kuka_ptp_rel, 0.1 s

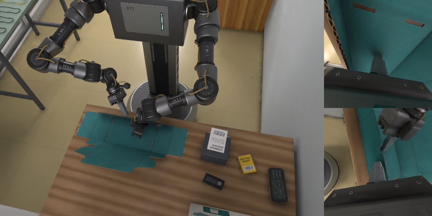R joints 72 33 -105 128 -32 -55 54, 449 -62 63, 51 46 -73, 82 -2 57, 0. L joints 72 13 -90 83 -65 -9 64, 523 4 18, 1 -35 -94, 100 -1 1, 0. Torso joints 702. Base. Camera 1083 312 1239, -50 -14 -85, -20 98 -5

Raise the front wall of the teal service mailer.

R: PTP_REL {A1 -0.13, A2 0.03, A3 0.10, A4 -0.37, A5 0.26, A6 0.28, A7 -0.44}
